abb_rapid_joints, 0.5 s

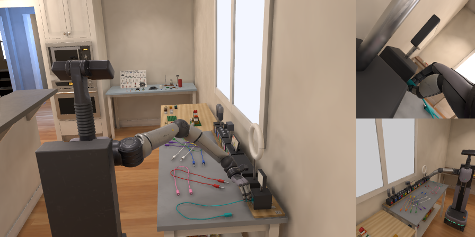R joints 105 45 -48 70 -31 -58 136, 91 -664 854, -43 -23 -87, -88 -10 46, 8, tips 11 29 104, 14 50 106, 3 49 105, -11 44 102. Torso joints 748. Base. Camera -1009 -316 1582, 96 -4 -29, -5 -100 -4
MoveAbsJ [104.5,45.0,-47.6,70.1,-30.9,-57.7,136.2], vmax, fine, tool0;
g_MoveTo 7.9;
Set_thumb [11.3,29.2,104.2];
Set_index [13.6,50.1,105.7];
Set_middle [2.8,49.3,104.8];
Set_ring [-10.5,44.0,102.0];
Set_torso [747.6];
Set_base [0.0,0.0,0.0];

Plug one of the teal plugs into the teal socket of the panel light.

MoveAbsJ [104.8,44.6,-47.8,70.8,-30.8,-57.6,136.4], vmax, fine, tool0;
g_MoveTo 22.5;
Set_thumb [12.5,20.9,104.9];
Set_index [18.0,56.5,104.9];
Set_middle [3.2,56.5,105.0];
Set_ring [-11.1,56.4,102.4];
Set_base [0.0,0.2,0.0];
